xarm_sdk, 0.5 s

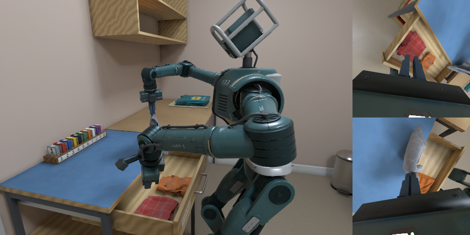R 467 -183 1016, -1 -16 -99, -92 -39 7, 2. L 400 306 902, 19 -39 -90, 26 -87 43, 10. Base. Camera 247 928 1303, 8 -96 -27, -100 -8 -2
right.set_servo_cartesian([467.3, -183.0, 1016.3, 176.1, -8.3, -66.7])
right.set_gripper_position(19)
left.set_servo_cartesian([400.1, 306.4, 902.1, 154.6, -3.6, 18.4])
left.set_gripper_position(77)
base.move(0.0, 0.0, 0.0)

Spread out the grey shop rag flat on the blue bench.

right.set_servo_cartesian([516.9, -132.8, 1012.6, 181.1, -5.6, -86.2])
right.set_gripper_position(34)
left.set_servo_cartesian([400.0, 306.2, 902.8, 154.5, -3.7, 18.4])
base.move(-0.1, 0.0, 0.0)
